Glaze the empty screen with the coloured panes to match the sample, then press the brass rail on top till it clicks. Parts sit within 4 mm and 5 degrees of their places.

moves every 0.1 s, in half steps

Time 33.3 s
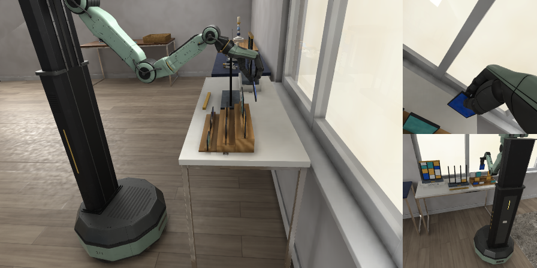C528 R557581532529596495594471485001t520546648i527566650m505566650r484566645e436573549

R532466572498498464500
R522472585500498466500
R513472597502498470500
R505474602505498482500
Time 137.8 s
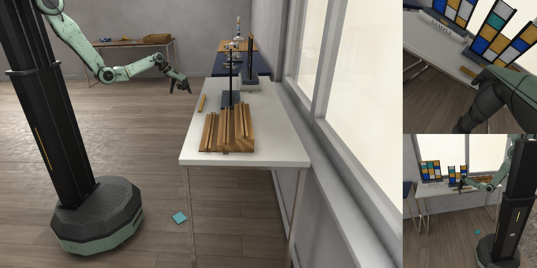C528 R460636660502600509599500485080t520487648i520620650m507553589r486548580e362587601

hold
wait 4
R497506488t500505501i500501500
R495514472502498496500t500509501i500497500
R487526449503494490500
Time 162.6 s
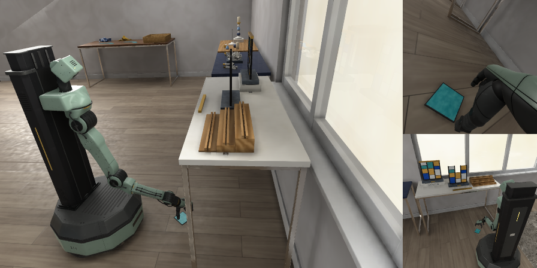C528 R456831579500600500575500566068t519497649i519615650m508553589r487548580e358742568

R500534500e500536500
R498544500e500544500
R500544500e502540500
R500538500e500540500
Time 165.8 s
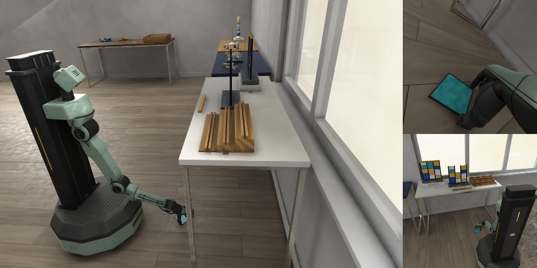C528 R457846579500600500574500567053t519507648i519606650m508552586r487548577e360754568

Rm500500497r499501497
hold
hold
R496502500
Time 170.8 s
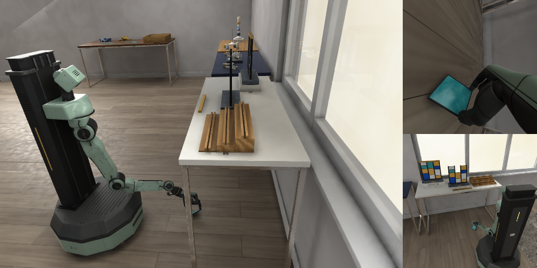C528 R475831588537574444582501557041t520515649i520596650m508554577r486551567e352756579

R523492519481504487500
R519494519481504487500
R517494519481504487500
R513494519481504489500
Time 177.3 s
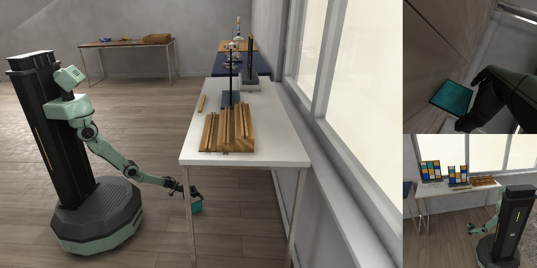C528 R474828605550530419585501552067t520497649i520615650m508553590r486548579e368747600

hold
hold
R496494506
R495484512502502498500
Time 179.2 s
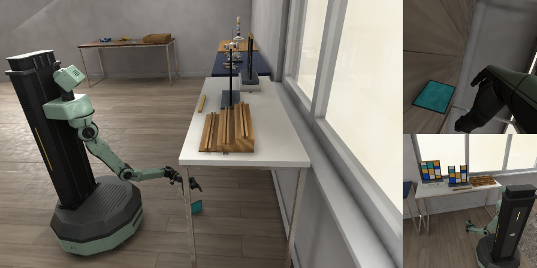C528 R471812609538541417592490537067t520497649i520615650m508553590r486548579e360751597

Rt500496500i503505500m499502524r500498516
Rt500492499i506508499m497526548r499513546
Rt500492499i506507499m497564550r498547561
Rt500494499i504505499m499560530r498574544
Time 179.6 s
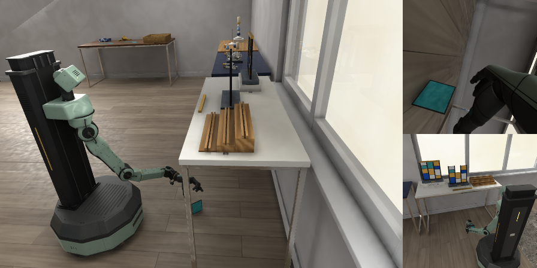C528 R471812609538541417592490537103t519488648i526624649m505597648r485578640e360751597

Rm500535508r499561516
Rm500518500
Rr500511498
Rm500507500r500504499
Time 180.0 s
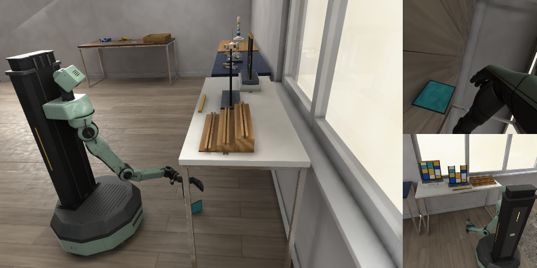C528 R471812609538541417592490537115t519487647i527625649m505625650r484626646e360751597

hold
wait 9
R502494498504504500500t500506501i500495501m500498500r500499500
R506490496508508498500t500510501i500492501m500495500r500495500
R508486494512512495500t500511501i500490501m500492500r500492500
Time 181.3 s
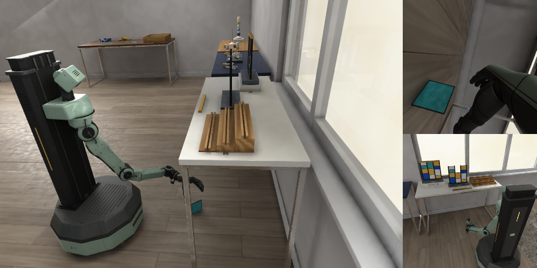C528 R472811609536543417593488534110t520493648i527620650m505623650r484624645e360751597

R508486492518518495500t500511500i500490500m500490500r500490500
R510488491522522493500t500510500i500490500m500490500r500490500
R510490493524524493500t500510500i500490500m500490500r500490500
R508492494524526493500t500510500i500490500m500490500r500490500
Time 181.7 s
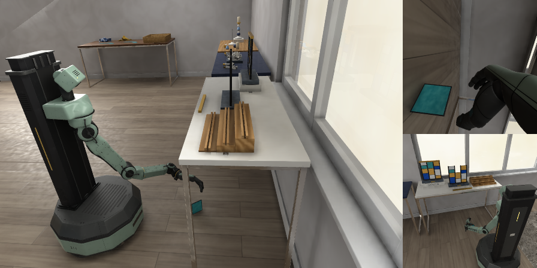C528 R473809607526554420596479517083t520506649i527606650m505611650r484611645e364749599

R508492492524526493500t500511500i500490500m500489500r500490500
R510494493526526493500t500511500i500490500m500489500r500489500
R508496494526524493500t500510500i500490500m500489500r500489500
R508494494524524493500t500509500i500489500m500490500r500489500
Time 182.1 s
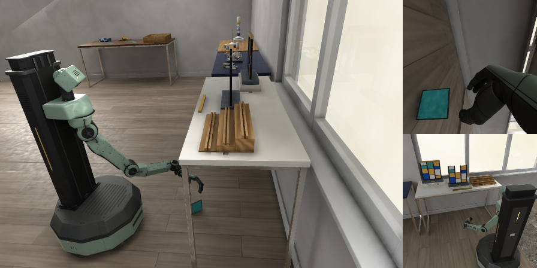C528 R474809606514568428596473493055t520520649i527593650m505596650r484597645e369746601

R506496492524524493500t500508500i500489500m500490500r500490500
R508496492524526493500t500509500i500489500m500490500r500490500
R508498494524526493500t500509500i500494500m500489500r500489500
R506498494524524493500t500509500i500494500m500489500r500490500
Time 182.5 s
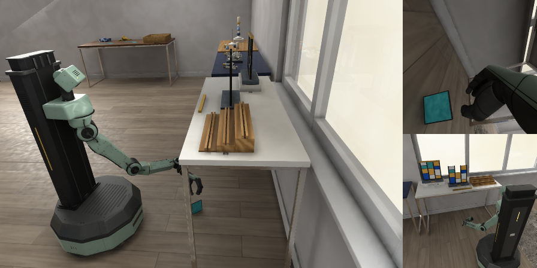C528 R475808605505580440591471470031t520531649i527580650m505583650r484583646e373744602

R506498492524524493500t500503500m500495500r500495500
R506500492524524493500i500498500m500499500r500497500
R506502492526524495500t500506498i500495498m500498499
R506502492526526495500t500501500i500499500m500498500
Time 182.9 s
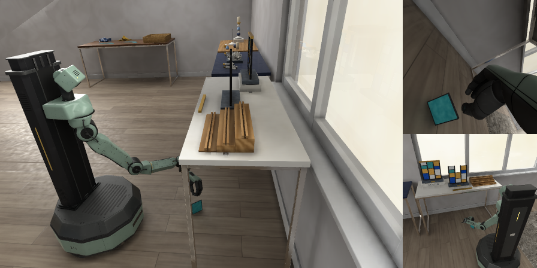C528 R476809604500589455582474448021t520536648i527575650m505577650r484577646e377742601

R506500494524526493500t500502500i500499500m500499500
R506502492524524493500t501507498i500496499m500498499
R505504490524524493500t500499500i501500500m500499500
R506506492524526493500t499498501i500503501m500500501
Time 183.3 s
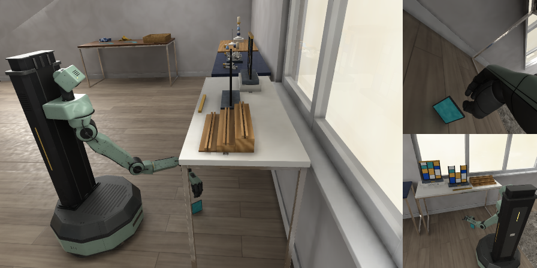C528 R477810603498596471570481432014t520541647i527572649m505575649r484577646e379741599

R506508492524526493500m500501501
R506510492524524493500
R506512492522522493500
R504520492518518495500
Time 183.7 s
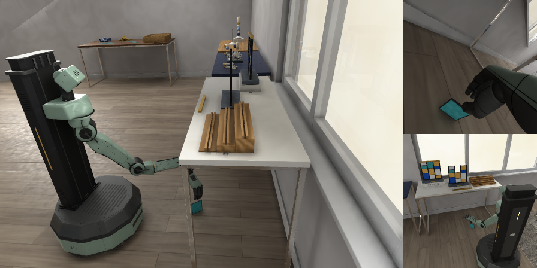C528 R479812602500599489555491417020t519537649i527576650m505576650r484577645e382741597

R504528494514514495500
R504528494
R502522498
hold
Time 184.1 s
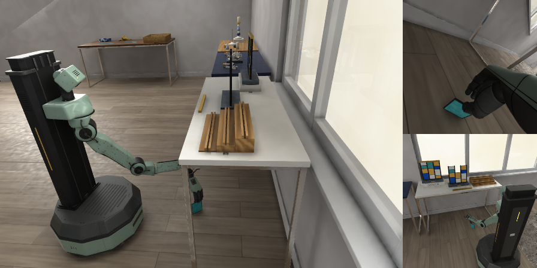C528 R480818601502600497548496412020t519537649i527576650m505576650r484577645e383740596

hold
R500500500
hold
hold
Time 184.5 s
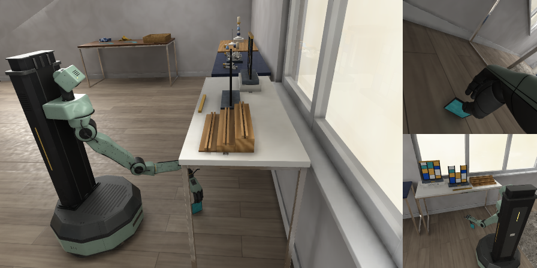C528 R479819601502600497548496412020t519537649i527576650m505576650r484577645e383740596

hold
R498510500
R498520500
R498530500
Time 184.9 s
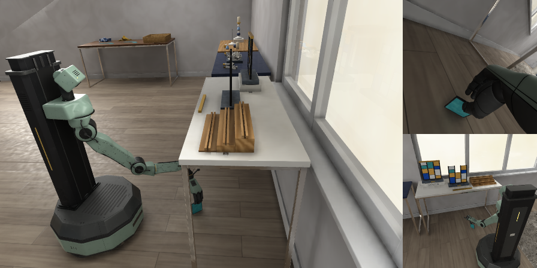C528 R479821601502600497548496412020t519537649i527576650m505576650r484577645e384739596

R500532500502500500500t500503500i500497500m500497500r500498500
R500526500t500506500i500494500m500494500r500495500
R500518500500500500500i500493500m500494500r500495500
R500510500t500505500i500493500m500494500r500495500
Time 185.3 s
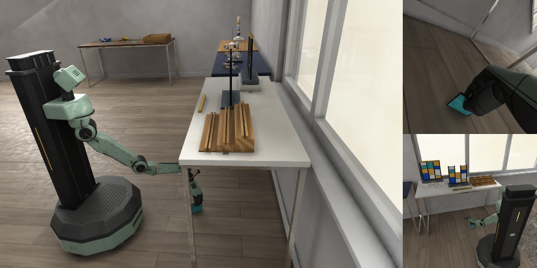C528 R479827601501600497548497412008t519542649i527570651m505570650r484572646e387737597

Rt500505500i500493500m500494500r500495500
Rt500505500i500493500m500494500r500495500
R500500500t501504499i500497499m500498499r500494500
Rt501511496i500494497m500498498r500493500
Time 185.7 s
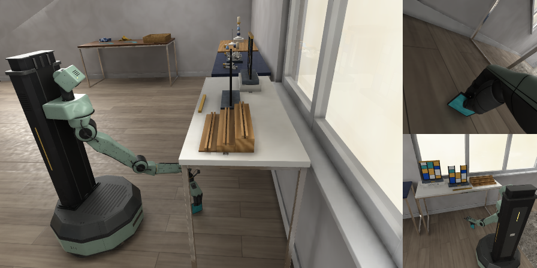C528 R479827601502600497548497412003t519543650i527564651m505566651r484566646e387737597

Rt502518493i500492495m501496497r500497499
R500498500t502521492r500497499
R500488500t502522493i499489495m500494498
R500472500t501519494i499486495
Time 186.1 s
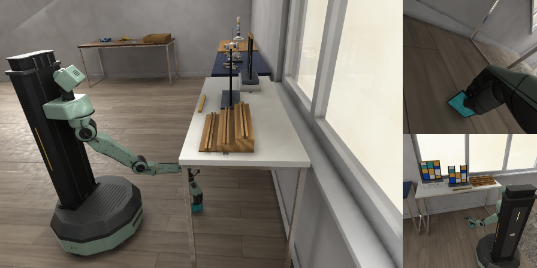C528 R479825601501600497548497412000t520546648i527567651m505565650r484563646e386737597

R498450502500498500500i499484495
R496434504500496500500
R489430513498488498500
R481434519498482498500
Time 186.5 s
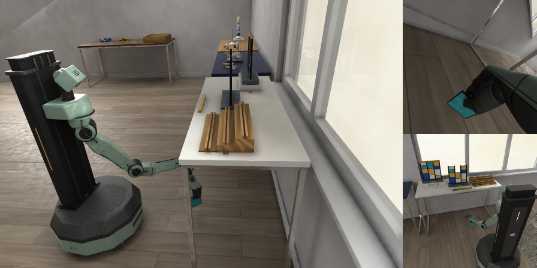C528 R477811603503600497553496415000t520545649i527565651m505564650r484563646e379743595

R473436525498476496500
R470432534496470496500
R464432540496466496500
R462432542496466494500
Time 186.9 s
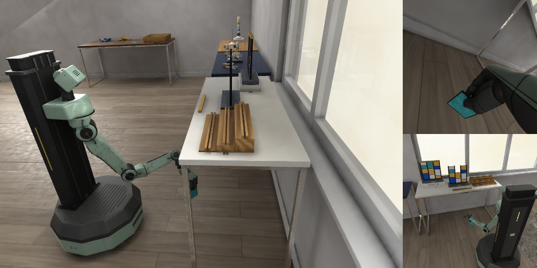C528 R472798609507600495569492428000t520545649i527565651m505564650r484563646e367749593

R460434544496464494500
R460434548496464496500
R460432548498464496500
R461428552498464496500
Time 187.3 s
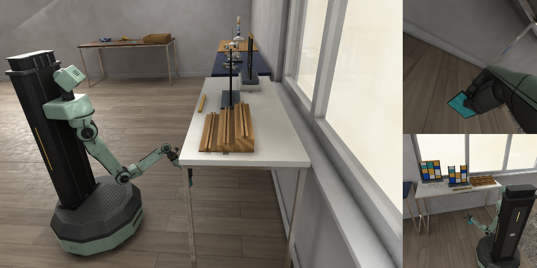C528 R462781621513599495587486452000t520545649i527565651m505564650r484563646e357753591

R461426554496464496500
R463422556496466494500
R463420558498470496500
R465418560498472496500
